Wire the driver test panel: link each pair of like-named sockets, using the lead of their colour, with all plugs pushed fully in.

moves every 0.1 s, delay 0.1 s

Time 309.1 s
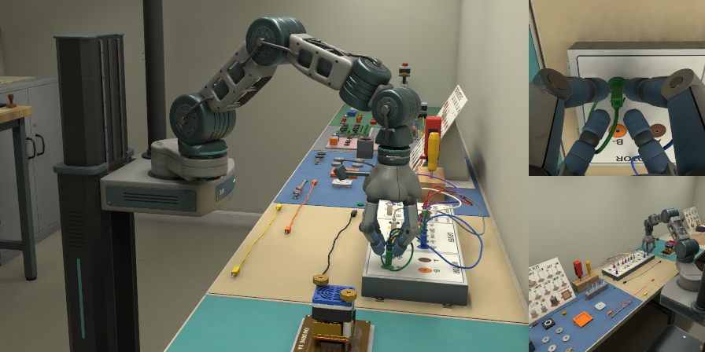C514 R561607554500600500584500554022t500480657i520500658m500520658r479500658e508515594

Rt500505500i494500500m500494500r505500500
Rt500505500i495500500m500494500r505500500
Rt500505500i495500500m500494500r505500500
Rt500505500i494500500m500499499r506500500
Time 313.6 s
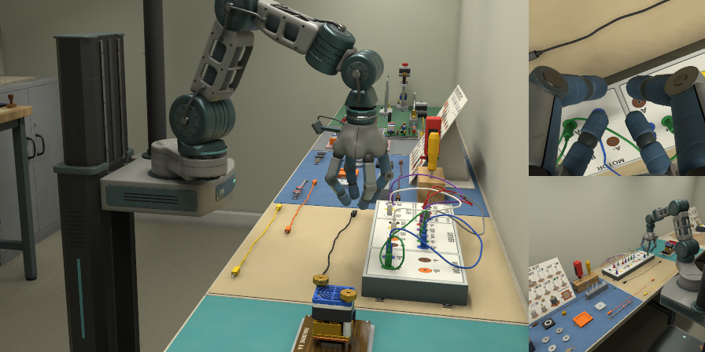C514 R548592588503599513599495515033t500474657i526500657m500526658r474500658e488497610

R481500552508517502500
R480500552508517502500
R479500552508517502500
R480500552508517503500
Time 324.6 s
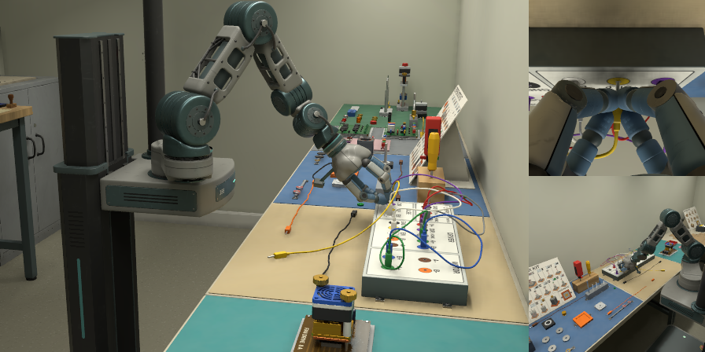C514 R575611649572568485562449559007t500492656i510500657m500518655r483500655e494507646

R502502500501500504500m500478487
R500501500502501509500t500514491i476500484m500481489r519500489
R498499500503501514500
R498499500503500517500t500516490i473500481m500478487r522500487
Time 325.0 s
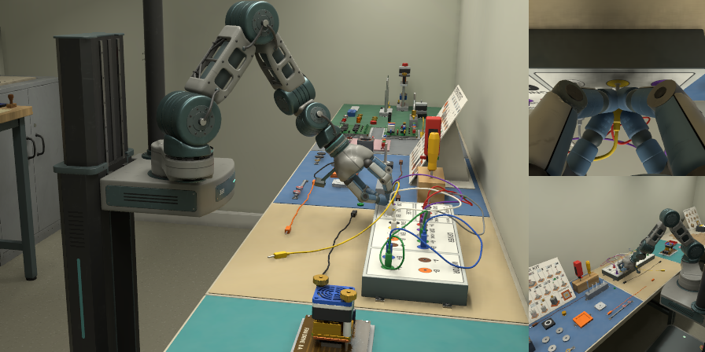C514 R576611649565575486567453558006t500492656i510500657m500518655r483500655e494505642

R498499500503499517500t500517489i472500480m500477486r523500486
R499499500503500512500
hold
hold
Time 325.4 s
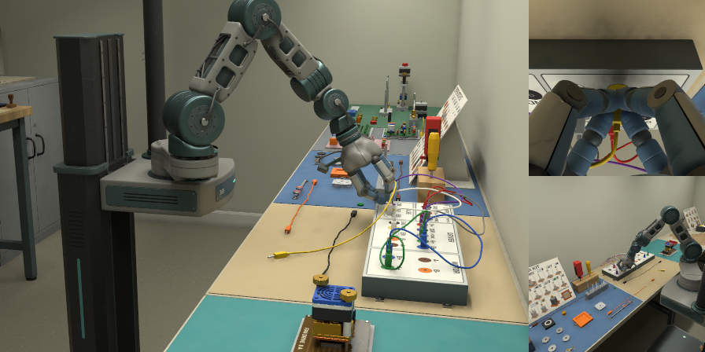C514 R575611649549586489575465556006t500493656i509500657m500518655r483500655e496504639

Rt500512492i478500485m500482490r517500490
R499501500t500506496i487500492m500491496r509500496
Rt500499500i497500498m500500501r500500501
Rt500499500i498500498m500501500r499500500
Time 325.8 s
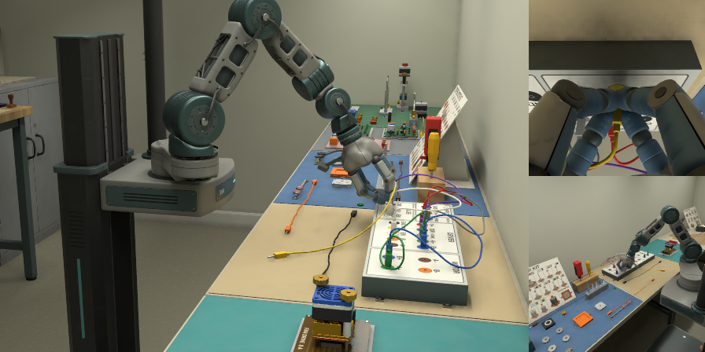C514 R575611649549586489575465556009t500491656i510500657m500519656r482500656e496504639

R500501500500500501500t500499500i498500498
R502501500501500506500m500499499r501500499
R503501500503500514500
R503502499504500518500r501500500e517507492
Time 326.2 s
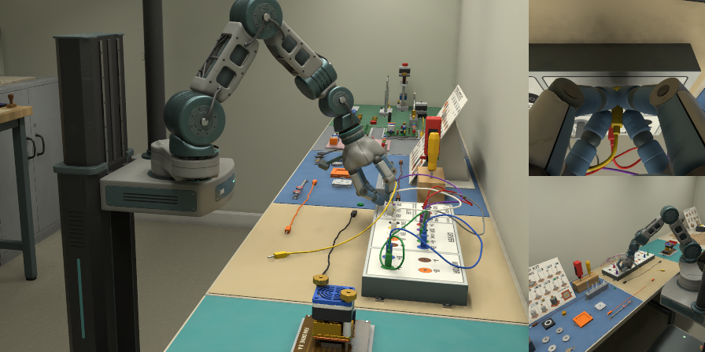C514 R575611649540591491578471556012t500489656i512500657m500520656r480500656e498504638

R503502499504500519500t500503498i493500496m500495498r504500498
R503502499504500519500t500514492i478500486m500480490r519500490
R504502500504500519500t500520488i469500478m500472483r528500483
R502500499504500515500t500513491i477500484m500478487r522500487
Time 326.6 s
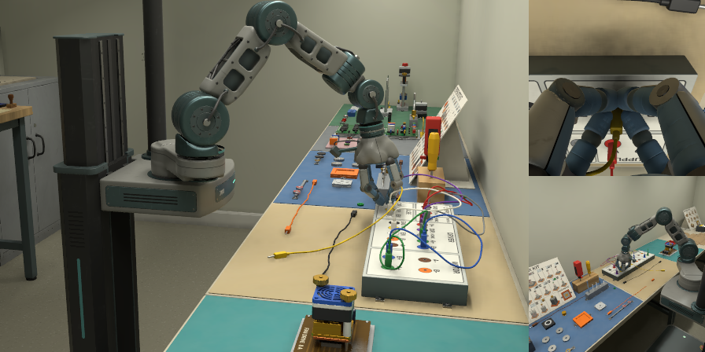C514 R575612649513599497583491554006t500492655i510500656m500517655r483500655e508508636

R501498499503500511500t500498498i495500495m500492496r508500496
R500498500501500506500t500486502i512500501m500504502r496500502
R500497500t500484503i515500502m500506503r494500503
R500495500500500501500m500506503r493500503
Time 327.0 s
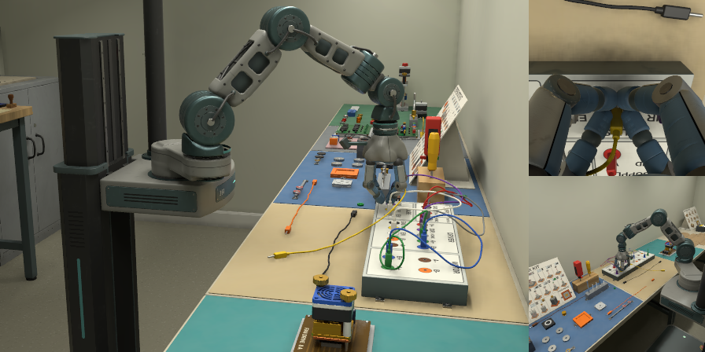C514 R575611649503600499584498554020t500482656i517500656m500521656r479500656e512509635

R502492500501500502500t500495502i507500502m500505502
R507491499m500502501r498500501
R512492498500500502500m500500499
R510496498r501500500
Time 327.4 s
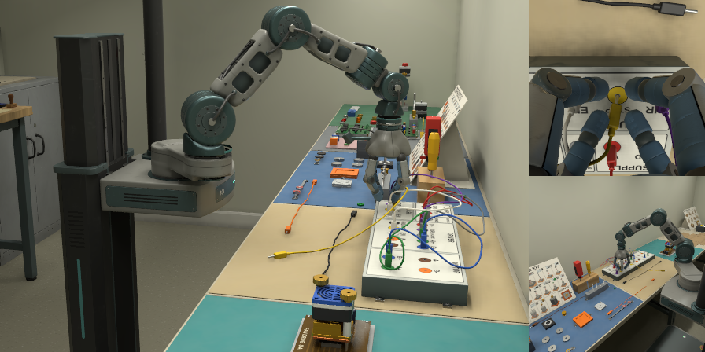C514 R578607648501600500584500554029t500476658i524500658m500524658r475500658e514510635

hold
Rr501500499
R500499500t500504500i496500500m500497501r505500500
Rt500506500i494500500m500496501r506500500
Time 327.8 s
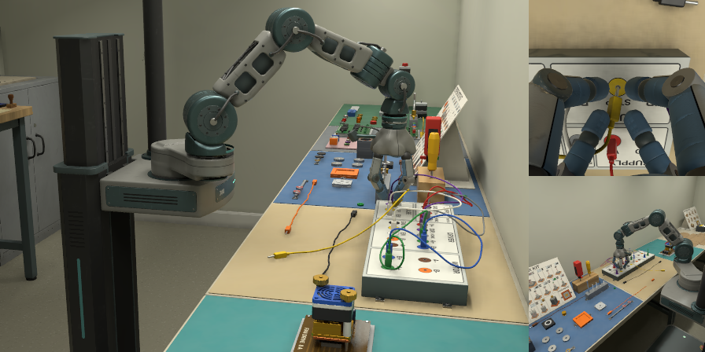C514 R579607648500600499584500554027t500477658i523500658m500523657r477500658e516510635

R500500500
Rt500506500i494500500m500494500r506500500
Rt500506500i494500500m500494500r506500500
Rt500506500i494500500m500494500r506500500
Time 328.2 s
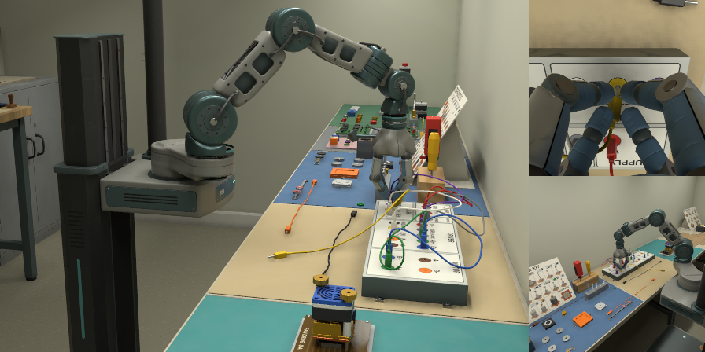C514 R579607648500600499584500554014t500485658i516500658m500518658r484500658e515510635

Rt500506500i494500500m500494500r506500500
Rt500506499i494500499m500494499r506500499
Rt500506499i494500499m500494499r507500499
Ri493500499m500494499r507500499
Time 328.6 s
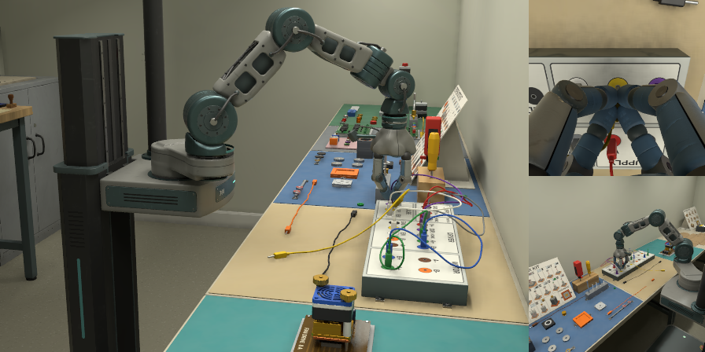C514 R579607648500600499584500554004t500489658i512500658m500512658r488500659e515510635

Rt500505499m500494499
Rt500505498i495500497m500496498r506500497
Rt500507496i491500495m500492496r509500495
R500501500t500508496r510500495
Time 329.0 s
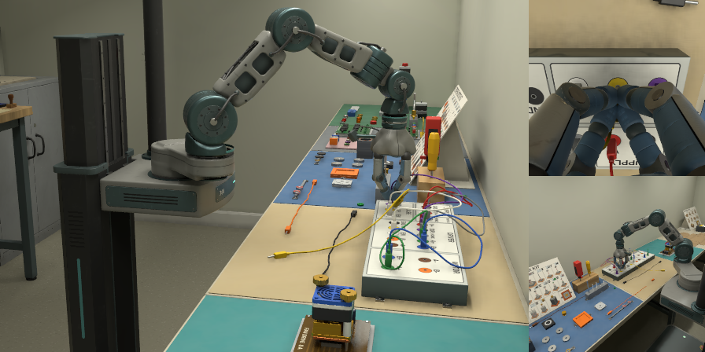C514 R579607648500600499584500554002t500490659i511500659m500511659r489500659e515510635

Ri491500496
Rt500507497i492500496r509500496
Rr508500496
R500501500t500506497
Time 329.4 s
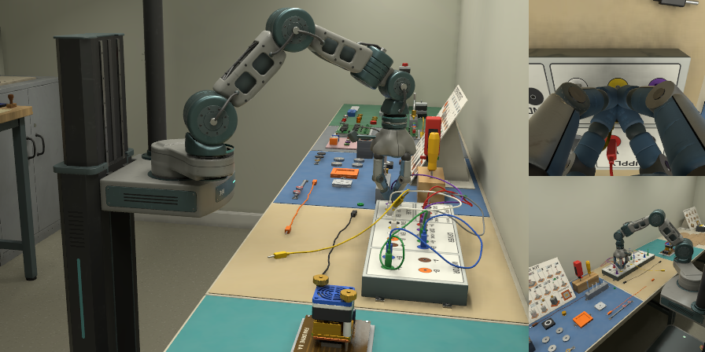C514 R579607648500600499584500554002t500490659i511500659m500511659r489500659e516510635

hold
R500503500
R500505500i493500496
R500506500
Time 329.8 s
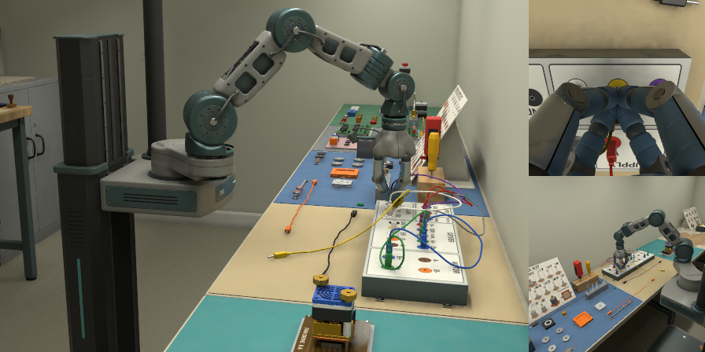C514 R579609648500600499584500554002t500490659i511500659m500511659r489500659e516511635

R500507500r507500495
R500507500t500505497r507500496
R500506500
R500504500i493500496
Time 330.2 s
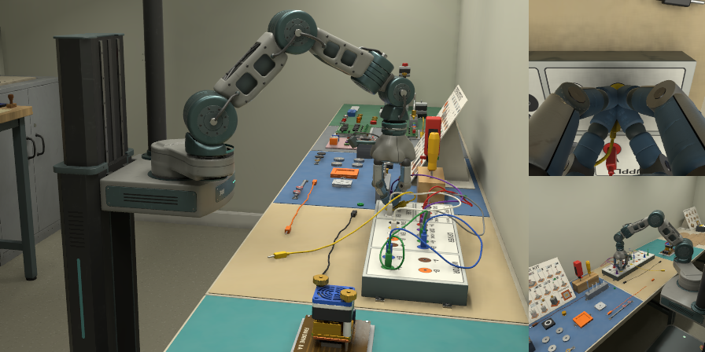C514 R579611648500600499584500554002t500490659i511500659m500511658r489500659e517512635

hold
Rt500505497i494500496r506500496
hold
Rm500493496
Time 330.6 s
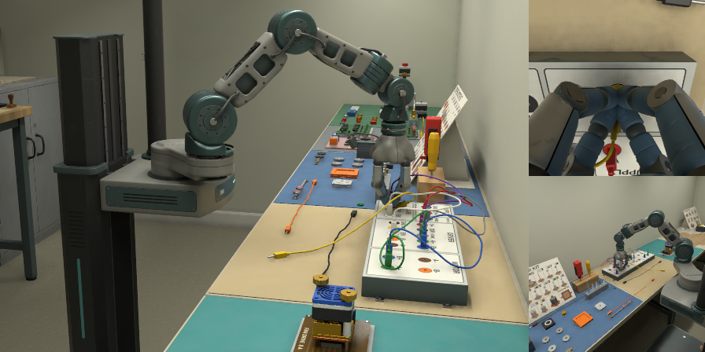C514 R579611648500600499584500554002t500490658i511500658m500511658r489500658e517512635

Rt500504498i494500497r506500497
Rm500494497
Rr506500497
hold
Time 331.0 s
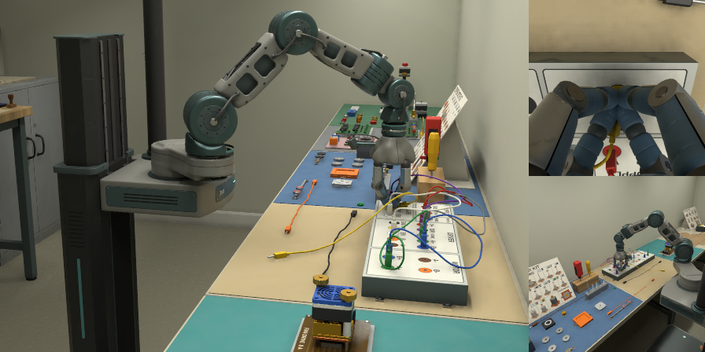C514 R579612648500600499584500554002t500490658i512500658m500511658r489500658e517512635

hold
hold
hold
Ri495500497r505500497
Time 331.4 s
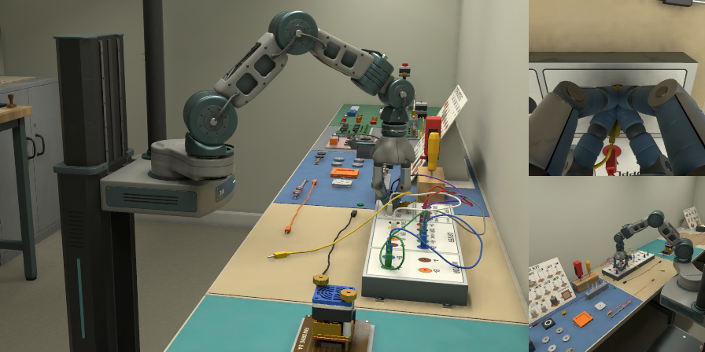C514 R579612648500600499584500554002t500490658i512500658m500511658r489500658e517512635

Rt500503498m500495497
R500498500t500497498i501500498m500500498r499500498
R500495500t500487500i511500500m500510500r488500500
R500493500t500482500i517500500m500515500r483500500
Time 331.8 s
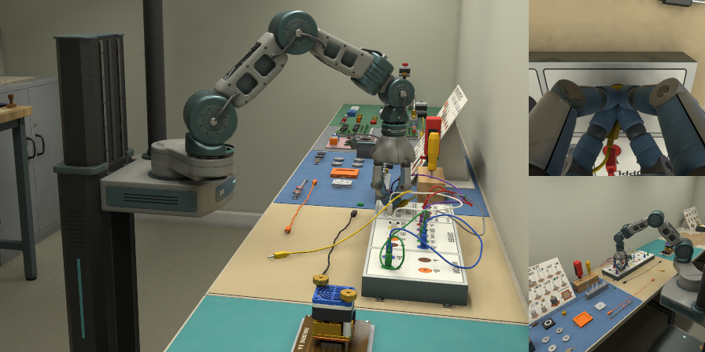C514 R579611648500600499584500554007t500486657i514500657m500513657r486500657e517511635

R500491500
R502490500t500492500i509500500r491500500
R504489499t500498500i503500500r497500500
R507491498t500501500i499500500r501500500
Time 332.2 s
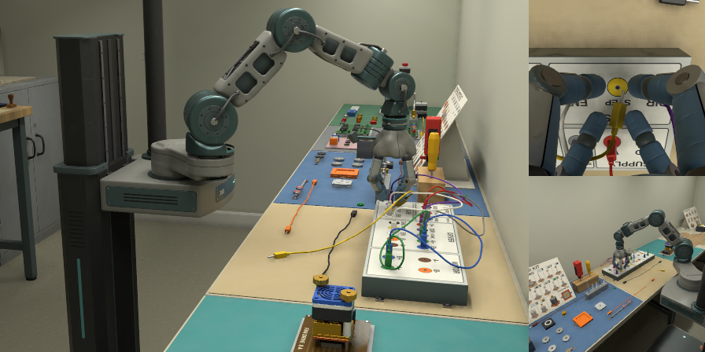C514 R580607648500600499584500554035t500472658i528500657m500526658r472500658e516510635

R507493498r501500500
R505497499
Rt500501500r501500500
hold
